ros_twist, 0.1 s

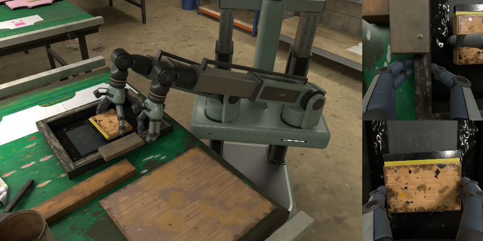R 346 -576 32, 22 -21 -95, -70 -71 0, 126, tips 0 -81 142, 12 81 143, -12 82 142. L 408 -437 29, 21 -30 -93, -76 -65 3, 26, tips 0 21 144, 12 -22 146, -12 -21 146. Camera 1244 -193 747, -79 -11 -60, -13 99 0

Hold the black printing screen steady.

right_twist: {linear: {x: -0.002, y: -0.004, z: -0.020}, angular: {x: -0.03, y: 0.00, z: 0.00}}
right_gripper: {position: 0.126}
right_thumb: {thumb_x: 0.000, thumb_y: 0.000, thumb_z: 0.000}
right_index: {index_x: 0.000, index_y: 0.000, index_z: 0.000}
right_middle: {middle_x: 0.000, middle_y: 0.000, middle_z: 0.000}
left_twist: {linear: {x: 0.000, y: 0.000, z: 0.000}, angular: {x: 0.00, y: 0.00, z: 0.00}}
left_gripper: {position: 0.011}
left_thumb: {thumb_x: 0.000, thumb_y: 0.000, thumb_z: 0.000}
left_index: {index_x: 0.000, index_y: 0.000, index_z: 0.000}
left_middle: {middle_x: 0.000, middle_y: 0.000, middle_z: 0.000}
